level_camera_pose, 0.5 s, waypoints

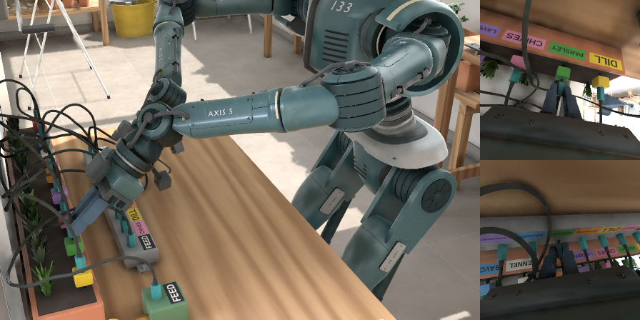R -262 632 1114, -54 70 -46, 65 -1 -76, 14. L -261 554 839, -66 70 -29, 40 0 -92, 14. Base. Camera 688, 0 46 89, 100 0 0
R435658528446570454565499424014 L435639460434570471540500408014 B500500500

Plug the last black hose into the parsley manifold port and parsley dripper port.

R435667529449575457563499423000 L435649460439574472541500409000
